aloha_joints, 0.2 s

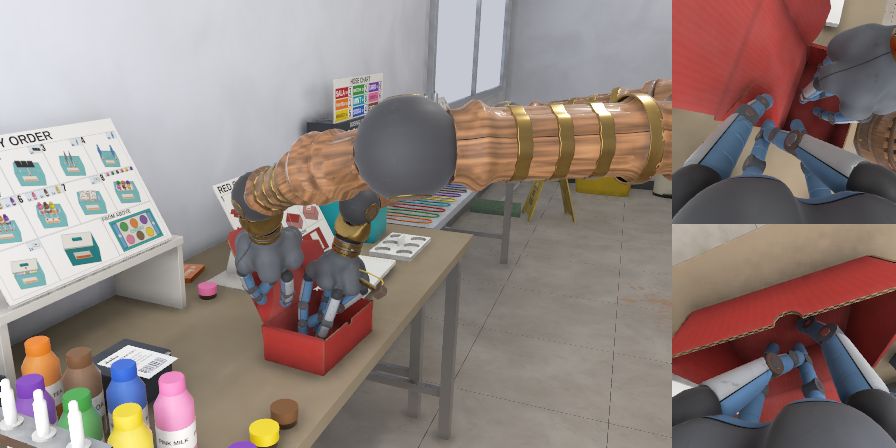R joints 19 80 -106 80 71 -62 40, 795 12 789, 25 10 -96, 86 44 26, 0, tips 0 28 160, 34 6 187, -1 35 190, -29 4 189. L joints 36 91 -110 78 122 -39 84, 855 92 910, 23 -57 -79, -55 -74 38, 0, tips 0 -28 160, 32 -5 189, -1 -36 190, -33 -3 189. Torso joints 299. Base. Camera 265 1083 1377, 40 -87 -29, -91 -42 0
[0.632, 1.588, -1.923, 1.358, 2.132, -0.683, 1.465, 0.00, 0.000, -0.028, 0.160, 0.032, -0.005, 0.189, -0.001, -0.036, 0.190, -0.033, -0.003, 0.189, 0.338, 1.398, -1.842, 1.395, 1.242, -1.078, 0.706, 0.00, 0.000, 0.028, 0.160, 0.034, 0.006, 0.187, -0.001, 0.035, 0.190, -0.029, 0.004, 0.189, 0.299, 0.000, 0.000, 0.000]

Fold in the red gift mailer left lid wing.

[0.629, 1.587, -1.922, 1.352, 2.131, -0.684, 1.464, 0.00, 0.000, -0.029, 0.159, 0.041, -0.008, 0.191, -0.001, -0.034, 0.190, -0.032, -0.003, 0.189, 0.337, 1.380, -1.841, 1.372, 1.259, -1.064, 0.678, 0.00, 0.000, 0.029, 0.159, 0.041, 0.005, 0.189, -0.001, 0.033, 0.189, -0.041, -0.003, 0.191, 0.298, 0.000, 0.000, 0.000]
